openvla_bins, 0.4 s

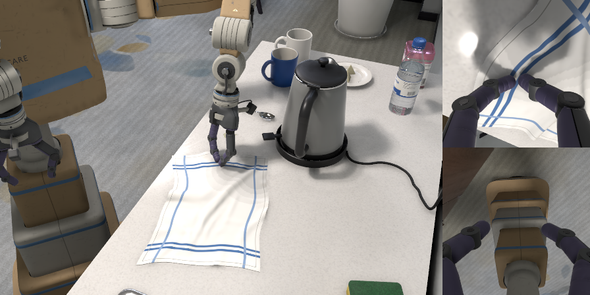R -401 60 984, 1 75 66, -96 19 -21, 59, tips 0 -38 146, 0 37 147. L -4 28 1136, -9 88 46, 55 43 -72, 2, tips 0 10 146, 0 -8 145. Camera 1690, -2 -76 -65

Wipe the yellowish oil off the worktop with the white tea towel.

128 129 128 128 128 128 120 128 128 128 128 128 128 132 121 139 128 128 128 10 128 128 128 128 127 129
